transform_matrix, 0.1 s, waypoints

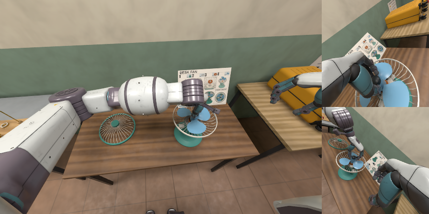R 425 -512 421, 0 1 -100, 87 49 0, 54, tips 21 21 153, 34 95 155, 9 95 154. L 532 -223 257, -2 -2 -100, -80 59 0, 35, tips 22 -30 153, 34 -85 155, 9 -85 155. Camera 169 -5 759, 64 -5 -77, -7 -100 0
right matrix: -0.491 0.871 0.000 0.425 0.871 0.491 0.010 -0.512 0.008 0.005 -1.000 0.421; gripper: 0.054; thumb: 0.021 0.021 0.153; index: 0.034 0.095 0.155; middle: 0.009 0.095 0.154
left matrix: -0.594 -0.804 -0.016 0.532 -0.804 0.594 -0.018 -0.223 0.024 0.002 -1.000 0.257; gripper: 0.035; thumb: 0.022 -0.030 0.153; index: 0.034 -0.085 0.155; middle: 0.009 -0.085 0.155

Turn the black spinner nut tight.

right matrix: -0.497 0.868 0.005 0.426 0.868 0.497 0.013 -0.512 0.009 0.011 -1.000 0.421; index: 0.034 0.094 0.155
left matrix: -0.366 -0.930 0.006 0.532 -0.930 0.366 -0.012 -0.223 0.009 -0.010 -1.000 0.258; gripper: 0.034; index: 0.034 -0.086 0.155
